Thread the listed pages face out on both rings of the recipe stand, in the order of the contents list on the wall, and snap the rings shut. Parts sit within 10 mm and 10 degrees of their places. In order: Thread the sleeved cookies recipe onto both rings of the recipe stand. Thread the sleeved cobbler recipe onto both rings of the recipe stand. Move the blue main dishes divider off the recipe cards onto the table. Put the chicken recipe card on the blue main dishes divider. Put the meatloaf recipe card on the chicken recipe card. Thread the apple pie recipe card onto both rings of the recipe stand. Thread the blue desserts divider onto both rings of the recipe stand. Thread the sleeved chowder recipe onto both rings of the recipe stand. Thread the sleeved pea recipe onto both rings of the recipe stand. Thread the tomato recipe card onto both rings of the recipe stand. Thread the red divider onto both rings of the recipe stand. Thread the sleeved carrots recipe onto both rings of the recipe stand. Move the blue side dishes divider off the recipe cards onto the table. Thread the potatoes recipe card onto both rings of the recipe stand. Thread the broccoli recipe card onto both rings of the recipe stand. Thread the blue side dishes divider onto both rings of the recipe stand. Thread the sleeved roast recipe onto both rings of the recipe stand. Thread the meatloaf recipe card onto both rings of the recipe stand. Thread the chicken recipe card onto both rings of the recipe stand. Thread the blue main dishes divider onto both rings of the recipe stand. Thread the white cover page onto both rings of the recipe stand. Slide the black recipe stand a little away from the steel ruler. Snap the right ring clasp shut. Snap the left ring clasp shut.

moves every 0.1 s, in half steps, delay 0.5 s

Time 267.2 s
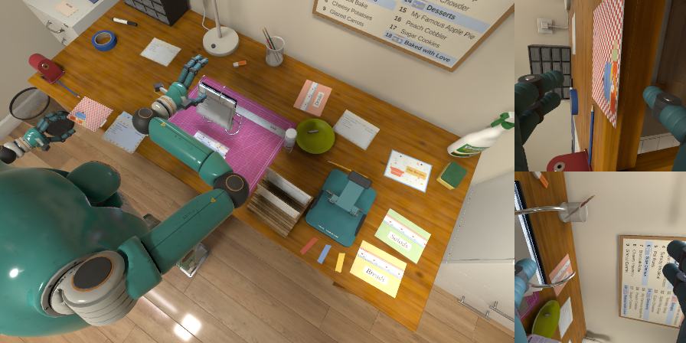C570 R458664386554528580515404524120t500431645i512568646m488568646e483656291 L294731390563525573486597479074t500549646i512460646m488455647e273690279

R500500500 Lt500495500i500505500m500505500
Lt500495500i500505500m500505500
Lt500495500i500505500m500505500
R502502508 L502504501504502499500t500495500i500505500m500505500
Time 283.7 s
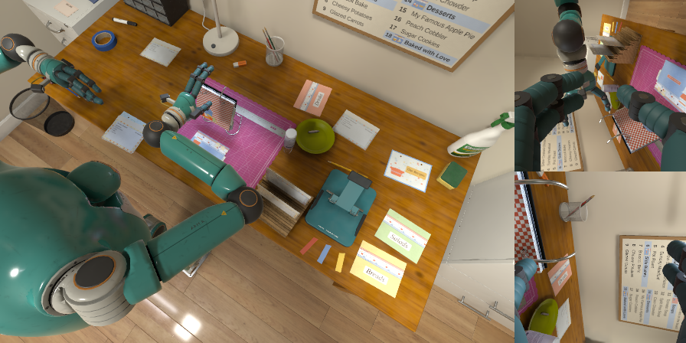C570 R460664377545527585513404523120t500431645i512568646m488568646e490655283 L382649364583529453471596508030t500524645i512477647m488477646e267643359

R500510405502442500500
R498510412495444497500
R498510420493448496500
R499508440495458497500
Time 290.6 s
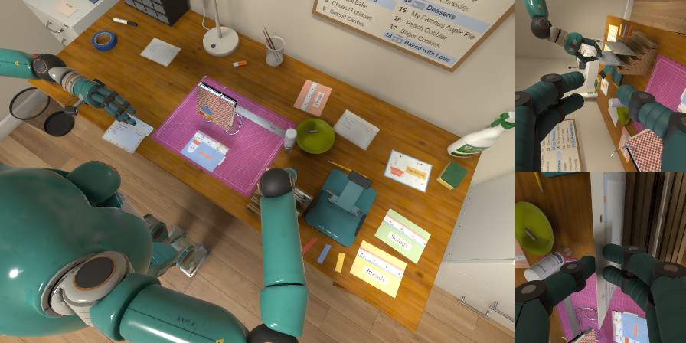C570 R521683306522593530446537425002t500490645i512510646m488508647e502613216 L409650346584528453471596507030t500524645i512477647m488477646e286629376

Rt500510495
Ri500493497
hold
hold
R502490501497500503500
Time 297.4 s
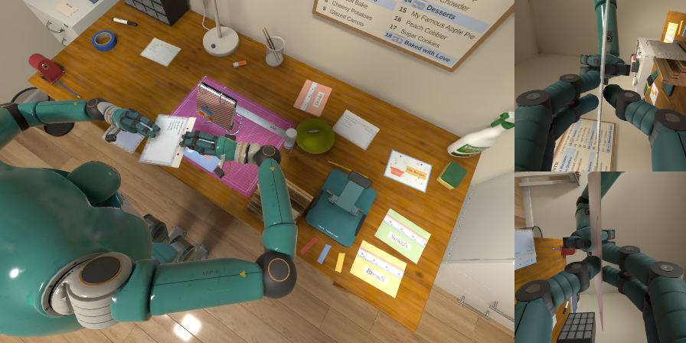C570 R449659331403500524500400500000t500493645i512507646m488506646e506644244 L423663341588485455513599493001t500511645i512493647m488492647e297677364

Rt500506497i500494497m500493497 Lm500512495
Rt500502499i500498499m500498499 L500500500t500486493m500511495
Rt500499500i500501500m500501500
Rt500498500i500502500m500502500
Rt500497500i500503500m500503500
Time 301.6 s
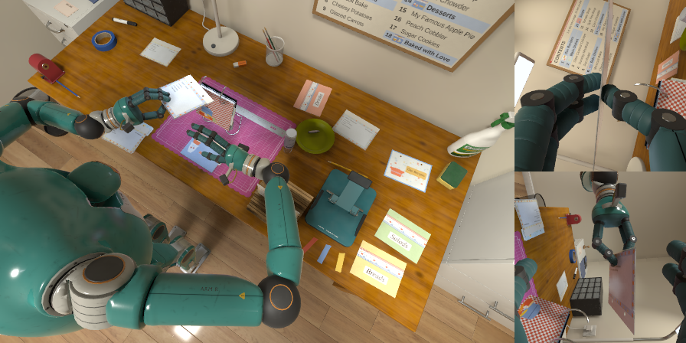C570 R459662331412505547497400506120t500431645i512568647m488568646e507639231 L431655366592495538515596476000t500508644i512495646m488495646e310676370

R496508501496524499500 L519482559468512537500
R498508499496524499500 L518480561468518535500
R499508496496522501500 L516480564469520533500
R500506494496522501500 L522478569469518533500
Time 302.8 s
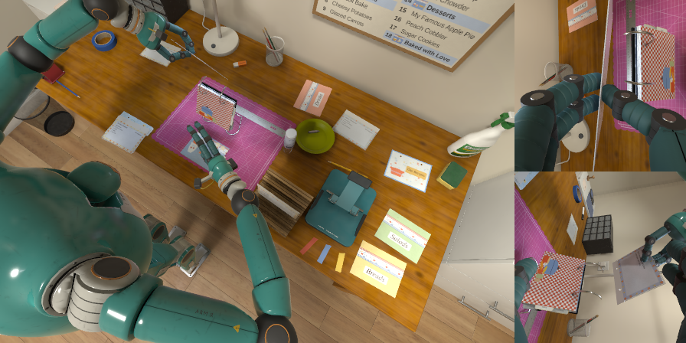C570 R457667333445514582500401517120t500431645i512568647m488568646e504637215 L447646401560579515448552432000t500508644i512495646m488495646e346632386

hold
hold
hold
L498502492500496500500
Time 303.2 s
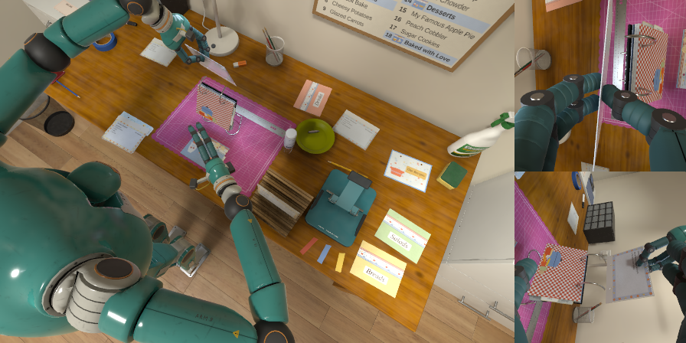C570 R457667333451515586502402518120t500431645i512568647m488568646e503638213 L456652401544589515448538424000t500508644i512495646m488495646e362628381

L495504487500492500500
L490508484500490498500
L490508484500490498500e483504506
L495500481498494500500
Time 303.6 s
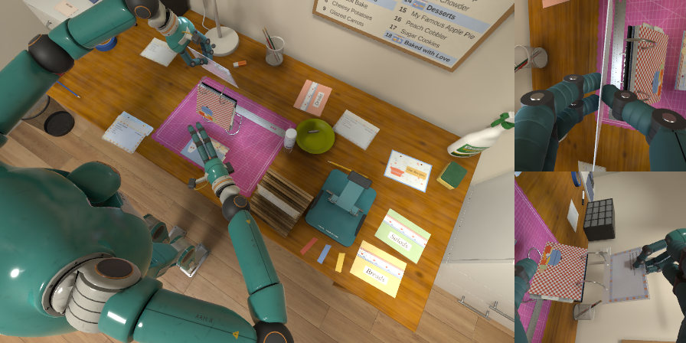C570 R457667333453515587502402518120t500431645i512568647m488568646e503639213 L458654401542589515449538423000t500508644i512495646m488495646e364628380

L500492477499498504500
L496498476499500502500
L489502480
L489502488500500498500
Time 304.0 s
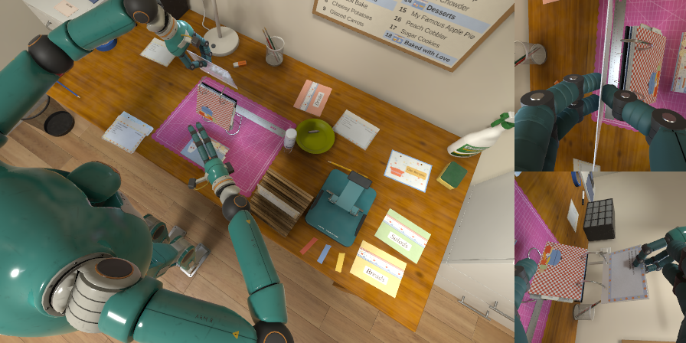C570 R457667333453515587502402518120t500431645i512568647m488568646e503639213 L457655399542589517453538420000t500508644i512495646m488495646e362629380

R500500500
hold
hold
L489504490503502497500
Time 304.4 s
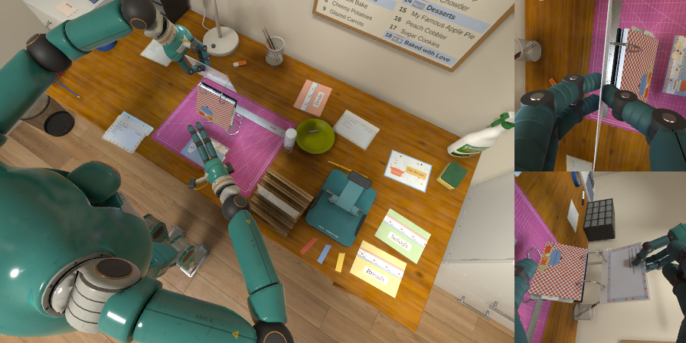C570 R457667333453515587502402518120t500431645i512568647m488568646e503639213 L456655394541590518455537419000t500508644i512496646m488495646e362628381

L478508479509502494500
L472516470516502490500
L474522463522502488500
L476530463525502485500
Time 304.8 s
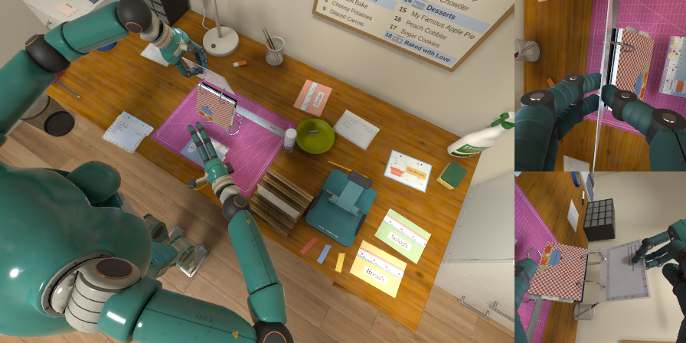C570 R457667333453515587502402518120t500431645i512568647m488568646e503639213 L454655393541589518455537419000t500508644i512495646m488495646e360629381

L479532468525500485500
L486522479516500490500
hold
L500500500
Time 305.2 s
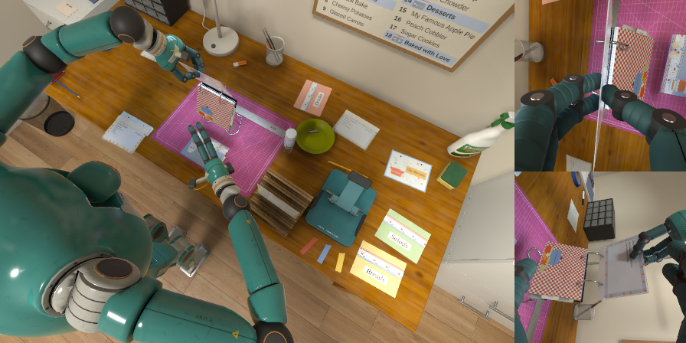C570 R457667333453515587502402518120t500431645i512568647m488568646e503639213 L451656389545586523456544422000t500508644i512495646m488495646e354632383

hold
L500502500502500500500t500490495i500509496m500509496
L494510493509500494500t500497499i500503499m500503499
L490522486516500490500t500501500i500499500m500499500
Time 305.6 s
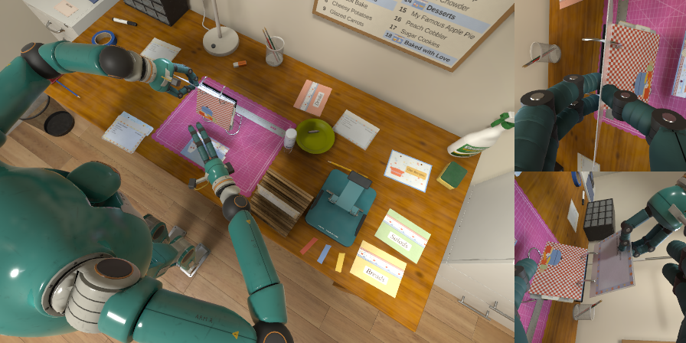C570 R457668333453515587502402518120t500431645i512568647m488568646e503639213 L447662383554576536461561431000t500508644i512495646m488495646e347639385

L486534479523498486500t500502500i500498500m500498500
L483538475530498480500t500503500i500497500m500497500e477540498
L484542477532500479500t500504500i500496500m500496500e476546494
L486544479534500479500t500512500i500486500m500486500e479554489
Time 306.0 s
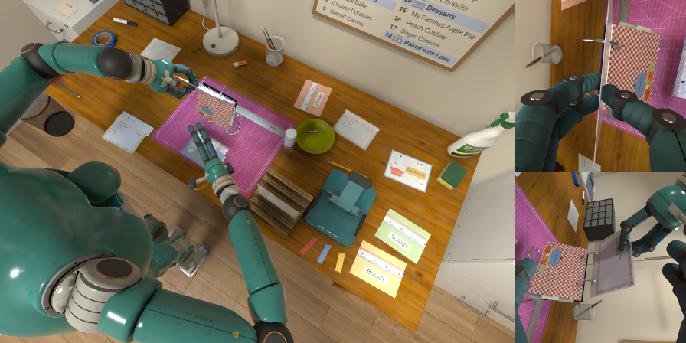C570 R457667333453515587502402518120t500431645i512568647m488568646e503639213 L447662383554576537461561431000t500508644i512495646m488495646e347639385

L489544482533500477500t500512500i500485500m500485500e481560484
L493550487533500477500e482564480
L496556493533500477500e483566475
L500558500533500477500e485564473
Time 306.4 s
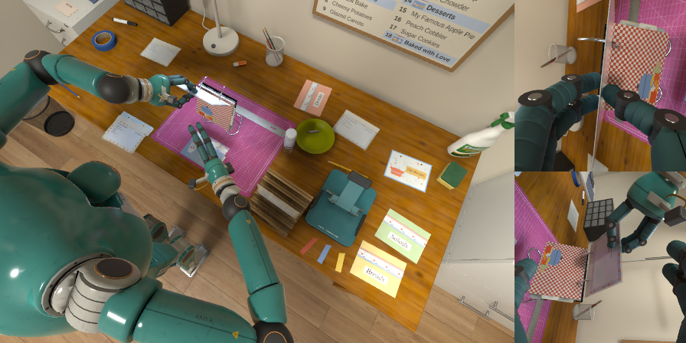C570 R457668333453515587502402518120t500431645i512568647m488568646e503639213 L444668379561562549469576442001t500511645i512493646m488493646e343646384

L503568505530500482500e488560470
L505572511529500484500e493554471
L507570513526500489500e499544473
L508572514523500494500e504540474
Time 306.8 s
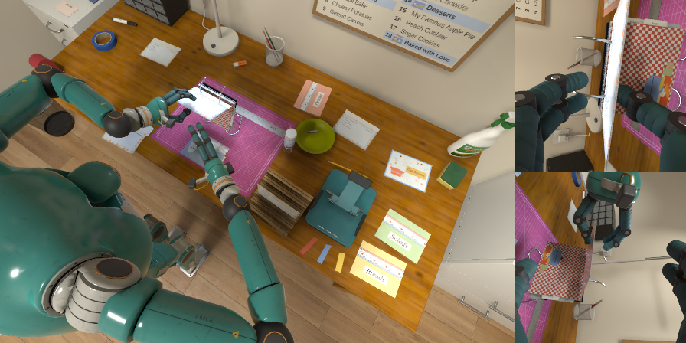C570 R457668333453515587502402518120t500431645i512568647m488568646e503639213 L442678376569538561482591463026t500523645i512480647m488479646e339658381

L510564514517502496500e509532477
L506564509514502498500e509528479
L494554500e501524481
L481542488502500500500e490520484
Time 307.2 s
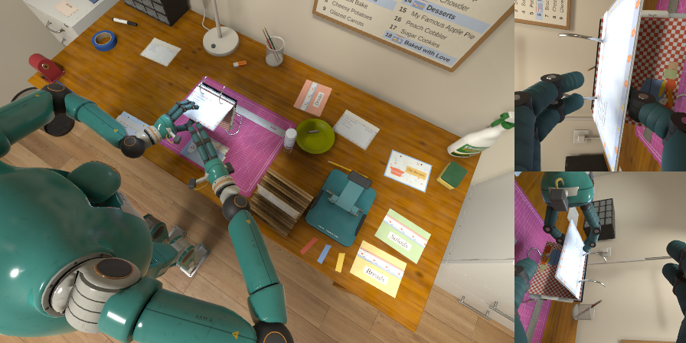C570 R457667333453515587502402518120t500431645i512568647m488568646e503639213 L442691377573514567496599484030t500524645i512477647m488477646e336671375

L460518471e473514490
L445502456e462512495
L450492459e467508498
L466494472e477506498
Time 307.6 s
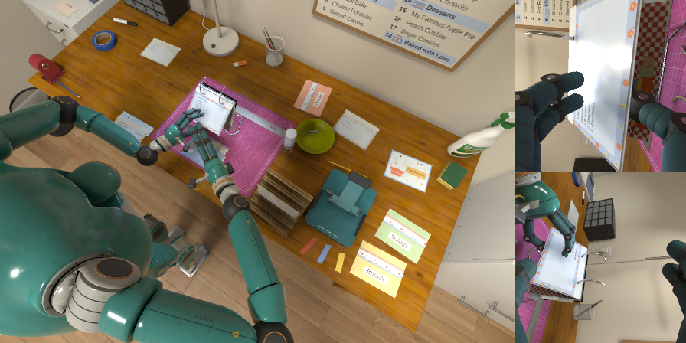C570 R457668333453515587502402518120t500431645i512568647m488568646e503639213 L444705379574501567499600499030t500524645i512477647m488477646e338678370

L484496486e489502499
hold
L500500500
hold
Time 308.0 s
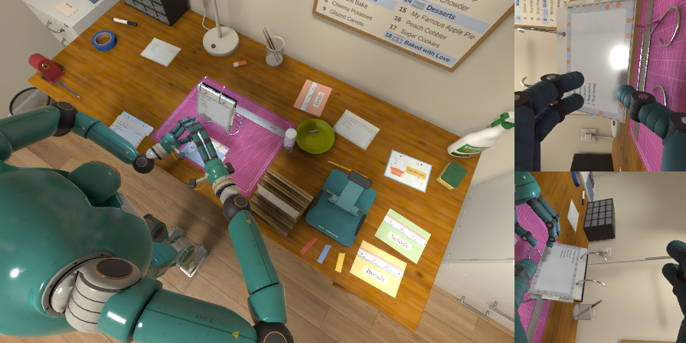C570 R457668333453515587502402518120t500431645i512568647m488568646e503639213 L436710373574501567499600500030t500524645i512477647m488477646e332682368

Lt500505500i500495500m500495500
L501500498493498506500t500513500i500487500m500487500
L505502495485496514500t500521500i500479500m500479500
L513504493473494523500t500525500i500474500m500475500
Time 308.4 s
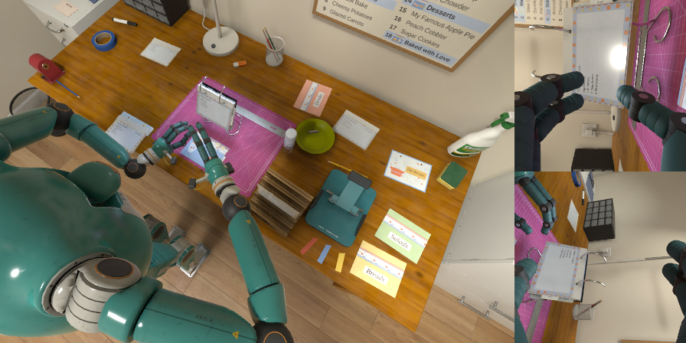C570 R457667333453515587502402518120t500431645i512568647m488568646e503639213 L432710370574501567499600500030t500524645i512477647m488477646e329682368

L518506489464492530500t500524500i500473500m500473500e529486509
L519508487459490535500t500520500i500480499m500480499e542482510
L522508488458490538500m500488499e550482508
L520510489458490538500e553482505
L519510487456490538500i500498500e555480504
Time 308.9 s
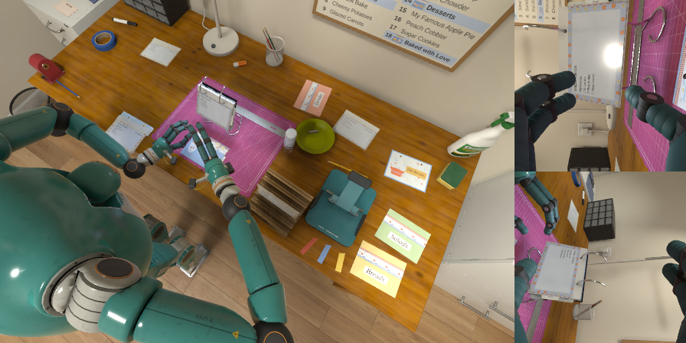C570 R457667333453515587502402518120t500431645i512568647m488568646e503639213 L432710369573508568495600494053t500536645i512466647m488466647e330682368

L517510487456492538500e550478504
L514510488456494536500e546478503
L510510489454496537500
L510512489453496535500
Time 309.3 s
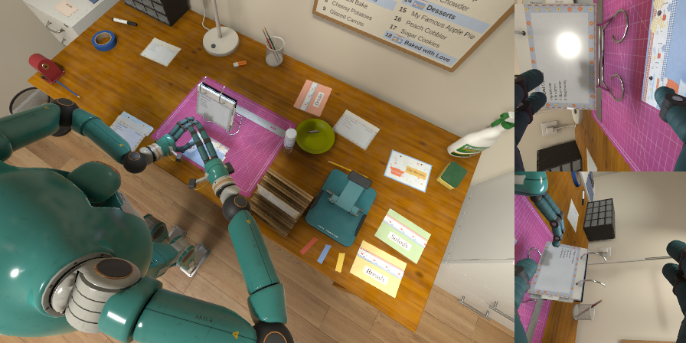C570 R457668333453515587502402518120t500431645i512568647m488568646e503639213 L436712367562543566473590466105t500562646i512440647m488439647e338679370

L510512491453496535500
L510516489455496534500
L512522491457496534500
L514530490461494533500
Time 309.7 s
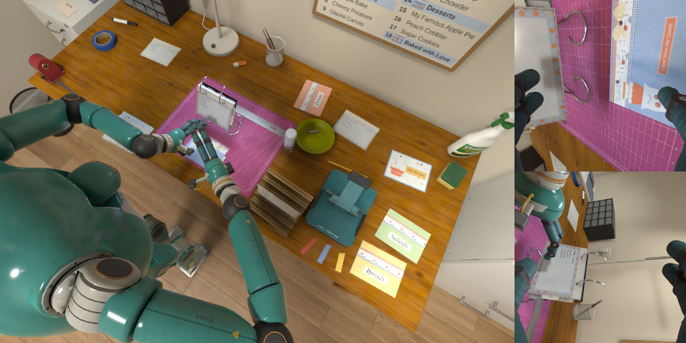C570 R457667333453515587502402518120t500431645i512568647m488568646e503639213 L439715364541576549454564439109t500564645i512437646m488438646e349674370

L511534493473496523500
L505532497486498510500
L500522500
hold
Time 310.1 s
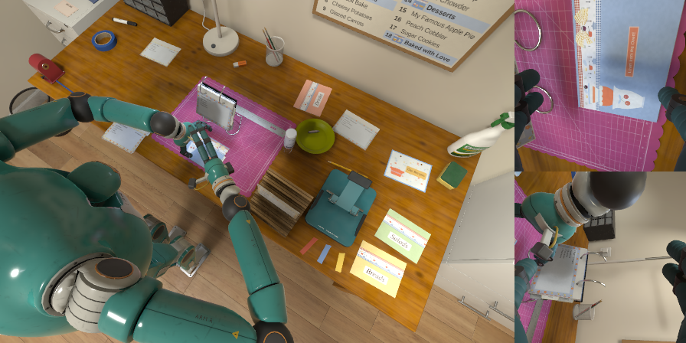C570 R457667333453515587502402518120t500431645i512568647m488568646e503639213 L440719361517596521444527422109t500564645i512437647m488438646e358671368

hold
hold
hold
L500502500
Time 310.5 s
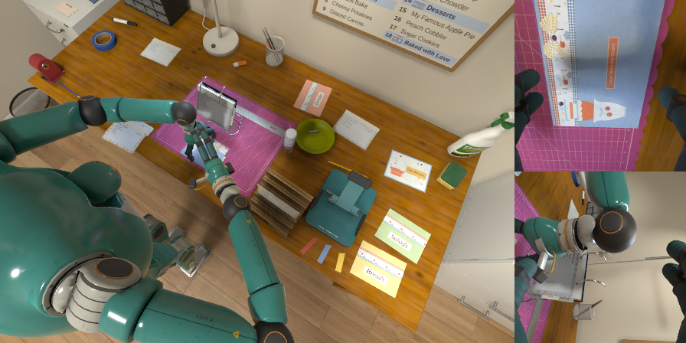C570 R458668333453515587502402518120t500431645i512568647m488568646e503639213 L442725359500600500443500418109t500564645i512437647m488438646e368670364

L501514504
L501526506502498500500
L501530504
L502528501
L502520501
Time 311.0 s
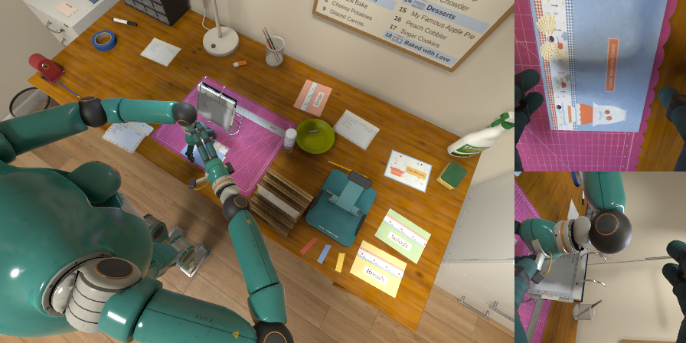C570 R457667333453515587502402518120t500431645i512568647m488568646e503639213 L442726359500600500444500417109t500564645i512437647m488438646e367670364

L500512500
hold
Lt500499500
L500504500
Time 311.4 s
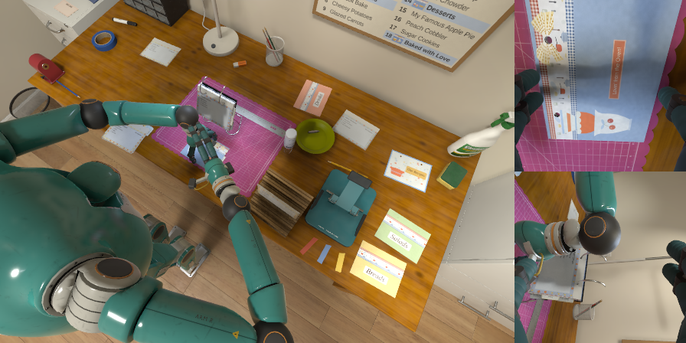C570 R457668333453515587502402518120t500431645i512568647m488568646e503639213 L442732360500600500444500417109t500564645i512437647m488438646e367672362

hold
hold
L498502500t500491500i500509500m500510500
L498502500500498502500t500487500i500513500m500513500
Li500513500m500513500
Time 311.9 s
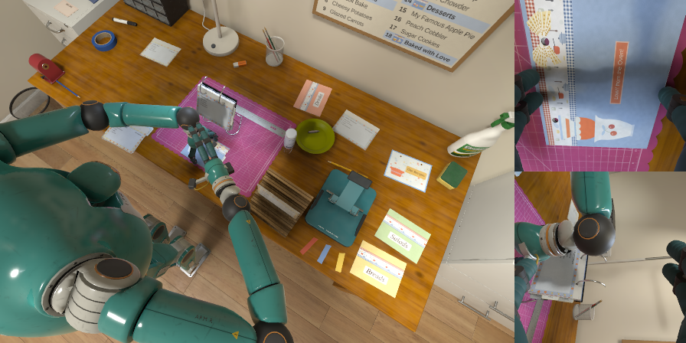C570 R457668333453515587502402518120t500431645i512568647m488568646e503639213 L443733360501600501444501417110t500564645i512437646m488437646e368672362

Lt500495501i500501501m500502501
Lt500498502i500504501m500504501
Lt500495502i500506501m500507501
Lt500492502i500509501m500509501
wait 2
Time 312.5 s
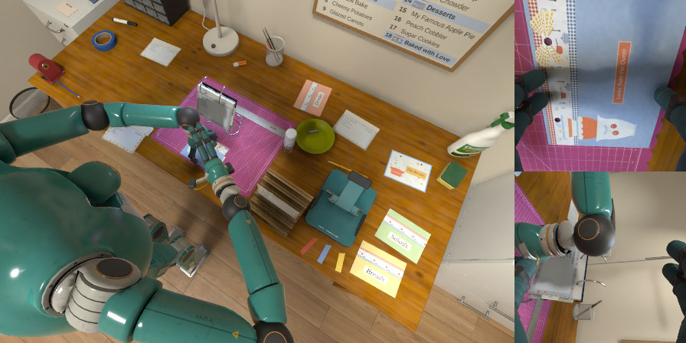C570 R457668333453515587502402518120t500431645i512568647m488568646e503639213 L443733360500600501445501417100t500560645i512443646m488443646e368672362

L500502498i500507501
hold
hold
hold
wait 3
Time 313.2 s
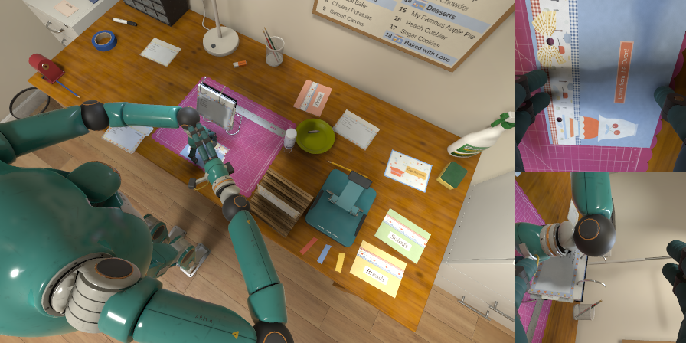C570 R457668333453515587502402518120t500431645i512568647m488568646e503639213 L443733360500600501445501416098t500560646i512444647m488444646e368672362

L498496500
L498490500
L500482500
L498476499t500493500i500507500m500507500
L479468497
L468470498t500499498i500503499
L479484497t500502499i500499500m500499500
Lt500500499i500503499m500503499
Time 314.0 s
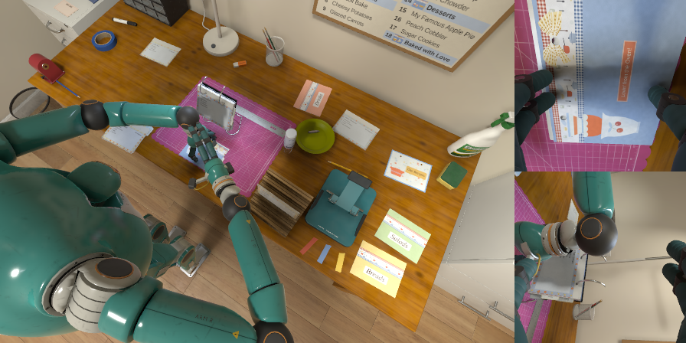C570 R457667333453515587502402518120t500431645i512568647m488568646e503639213 L442732360500600501445501416086t500553647i512450647m488450647e368672362

Lt500496500i500502500m500502500
L500500500t500494500
Lt500498500i500501500m500501500
L502502500t500503500i500498500m500498500
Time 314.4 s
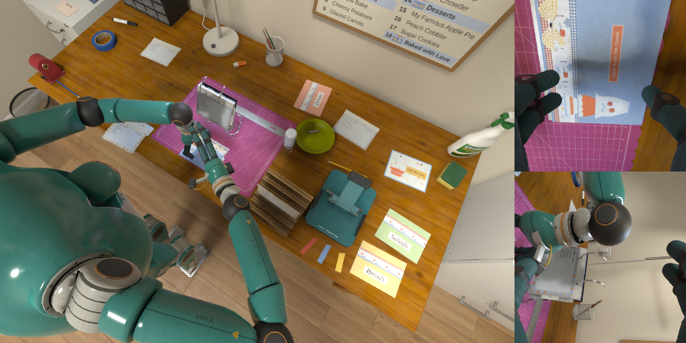C570 R457667333453515587502402518120t500431645i512568647m488568646e503639213 L438726360500600501445501416076t500549646i512455647m488455647e364672365

L508506498t500510500i500490500m500490500
L511510495t500516500i500483500m500482500
L515512494500498498500t500515500i500484500m500483500
L514518497
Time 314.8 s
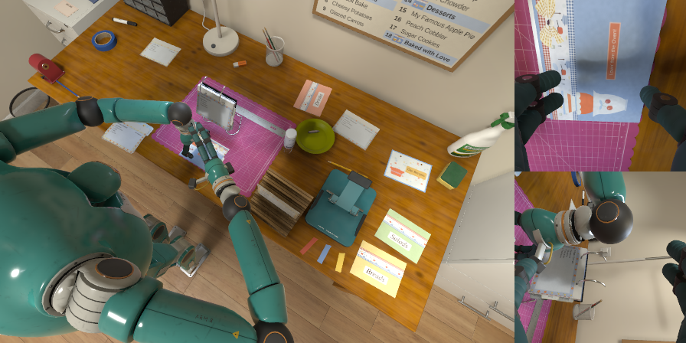C570 R457667333453515587502402518120t500431645i512568647m488568646e503639213 L438725359500600501445501416072t500546646i512456647m488457647e364672365

L510524498
L505526497
L502524500t500500499
L500518500
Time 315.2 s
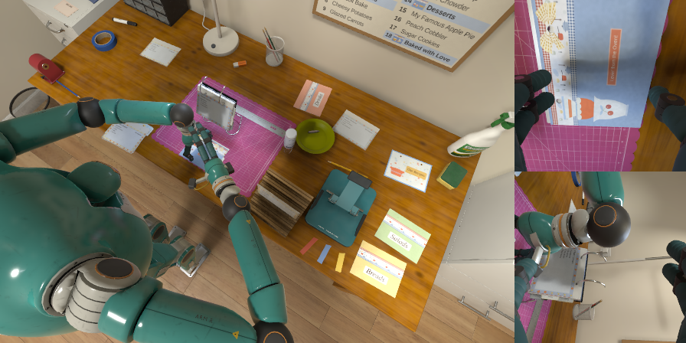C570 R457667333453515587502402518120t500431645i512568647m488568646e503639213 L440727359500600501445501416096t500558646i512445647m488445647e365672364

L500514500
L500510500
hold
L500506500t500499501
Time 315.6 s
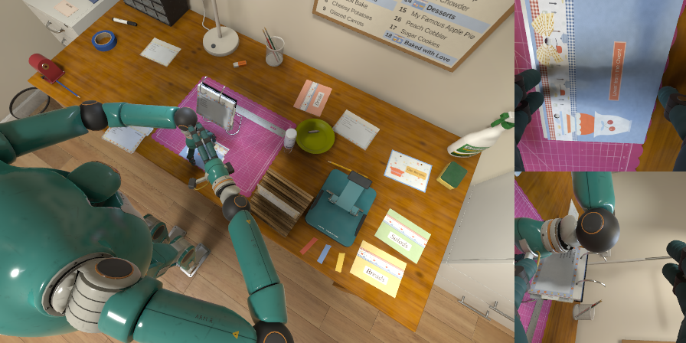C570 R457667333453515587502402518120t500431645i512568647m488568646e503639213 L442732358500600501446501416109t500564646i512438647m488438647e367673362

L500504500
hold
L500504500
hold
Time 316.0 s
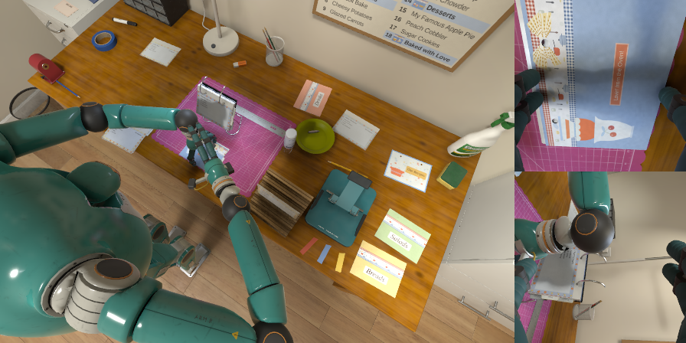C570 R457668333453515587502402518120t500431645i512568647m488568646e503639213 L442733358501600501446501416109t500564645i512438647m488437647e367674361

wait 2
Lt500495500i500504500m500505500
L498502500t500488500i500512500m500512500
L498502500500498502500
Lt500490500i500499500m500500501
Lt500501501i500502501m500502501
Lt500498502i500505501m500506501
Lt500495502i500510501m500510501
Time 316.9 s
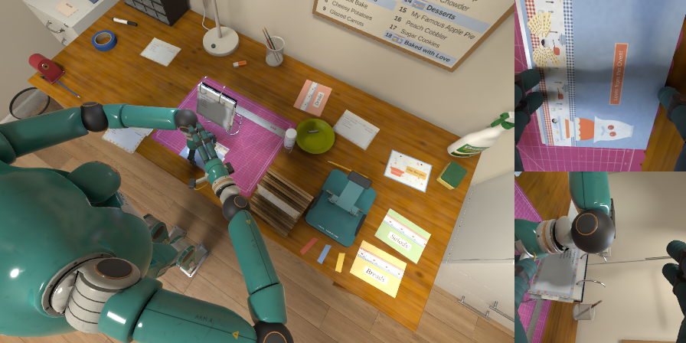C570 R457667333453515587502402518120t500431645i512568647m488568646e503639213 L442733358501600501446501416107t500563645i512439647m488439647e367674361

Lt500492501
L500502500
hold
hold
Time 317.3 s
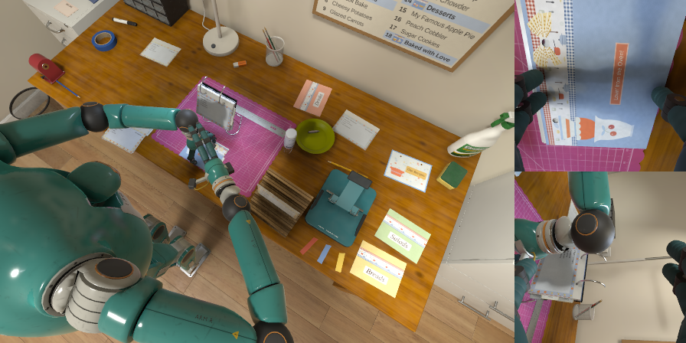C570 R457667333453515587502402518120t500431645i512568647m488568646e503639213 L442733358500600501446501416099t500558646i512441647m488442647e367674361

hold
L498496500
L498490500
L500482500
L498474499
L479468499
L456466497496500501500
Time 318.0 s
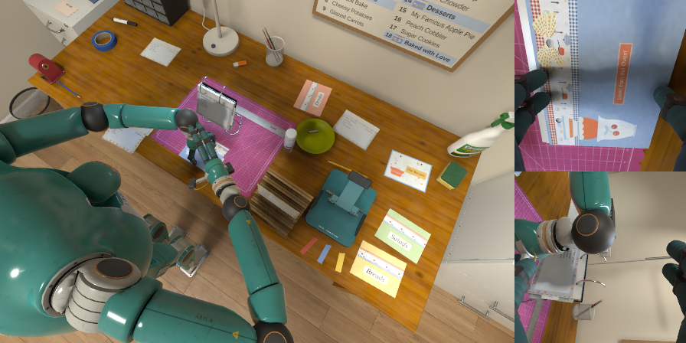C570 R457667333453515587502402518120t500431645i512568647m488568646e503639213 L442733358500600501446501416098t500560646i512444647m488444647e367674361

L420476494490500502500
L388488492488500503500
L372496492492502502500e379508537
L369498490498502499500e373494537
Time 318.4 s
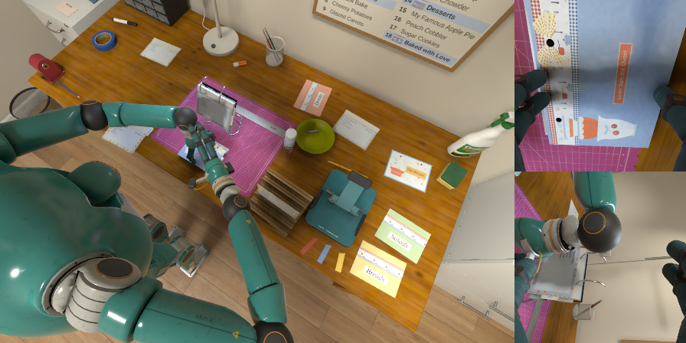C570 R457667333453515587502402518120t500431645i512568647m488568646e503639213 L441729358500600501446501416098t500559646i512444647m488444647e367673362

L371500488504504499500e376494524
L379508486508504500500
L411526490
L449544495
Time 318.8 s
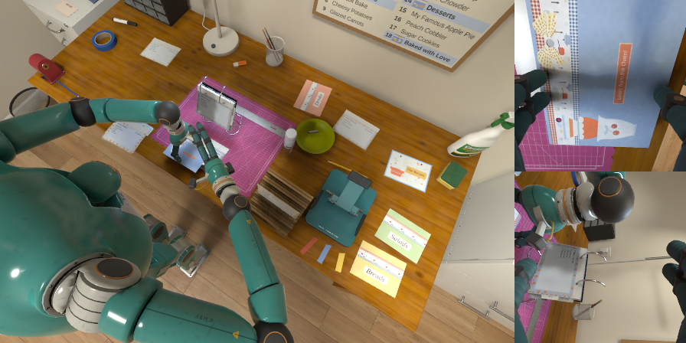C570 R458668333453515587502402518120t500431645i512568647m488568646e503639213 L425724357499600496446496416098t500559646i512444647m488444647e352676368

L479542497
L494530501500500502500
L500516500
hold
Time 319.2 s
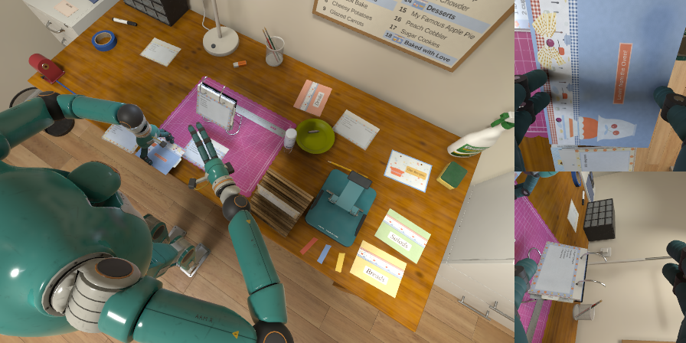C570 R457667333453515587502402518120t500431645i512568647m488568646e503639213 L398724355501600499444500417098t500559646i512444647m488444647e326675373

hold
hold
L500496502t500493501i500506501
L500488502t500497500i500501500m500501500
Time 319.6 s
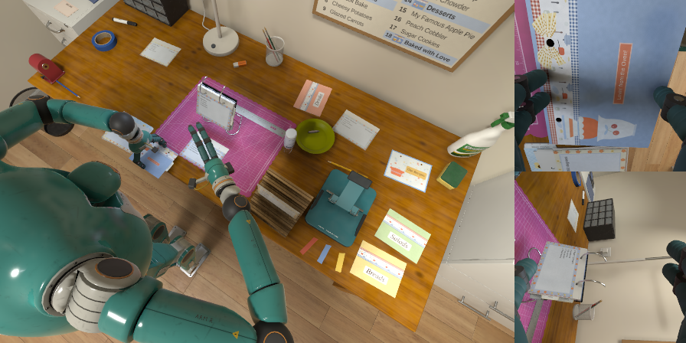C570 R457667333453515587502402518120t500431645i512568647m488568646e503639213 L391732355500600500444500417098t500559646i512444647m488444647e318677371

L500472500t500502500i500496500m500496500
L506458500t500504500i500494500m500494500
L538450503i500494500m500494500
L574450506e580470523
L610464509e611460523
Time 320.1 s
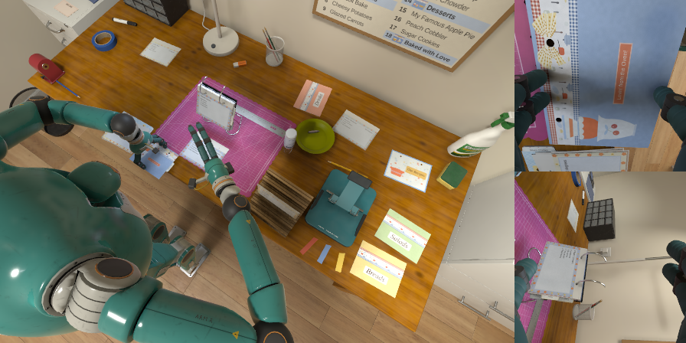C570 R457667333453515587502402518120t500431645i512568647m488568646e503639213 L391733355500600500444500417098t500560646i512444647m488444647e318678371

L633480511e627468504
L638488508e630478485
L636490506
L617510507501498498500
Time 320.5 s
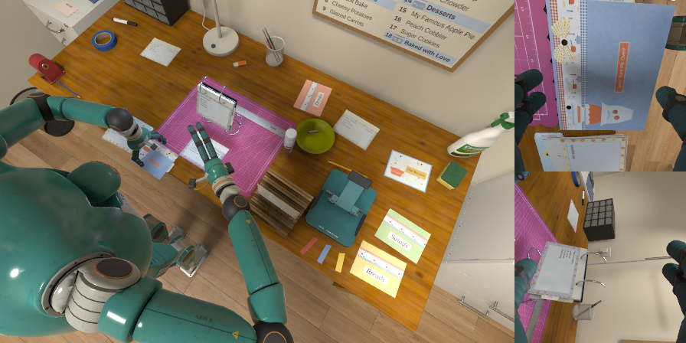C570 R457667333453515587502402518120t500431645i512568647m488568646e503639213 L394724355500600500444500417106t500563646i512439647m488439647e322675373

L590532506
L550542504
L519540503
L502526501
